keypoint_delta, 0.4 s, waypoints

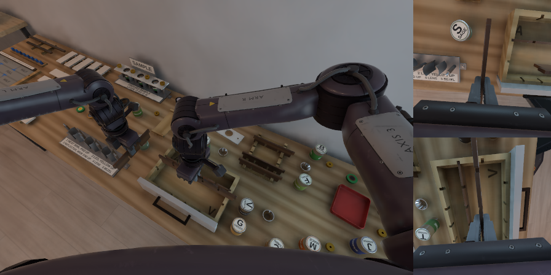R -36 601 263, 0 100 -1, -50 0 -87, 5. L -269 597 358, 0 100 -1, 87 0 -50, 5. Base. Head 0 55. Camera 748, 0 82 57, 100 0 0

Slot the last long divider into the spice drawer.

R466544507498501496503501504 L500500500496500503505500498 B500500500 E500499
